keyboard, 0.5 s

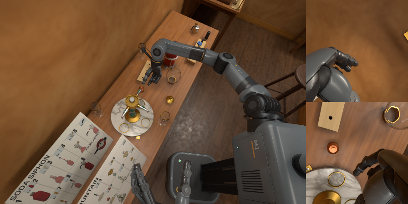R 50 832 530, -46 60 -65, 56 77 31, 38, tips 17 10 124, 27 84 125, 6 44 74, -13 41 66. L 62 395 25, -10 -7 99, 99 2 10, 96, tips 17 13 122, 29 -106 123, 6 -107 125, -18 -107 121. Base. Camera 1012, 9 90 44, 99 -10 0

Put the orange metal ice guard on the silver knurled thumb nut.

R> d10 f33 w20 i21 q15 j13 z5 thumb -1 -11 0 index 1 10 0 middle 0 0 2 ring 0 0 2
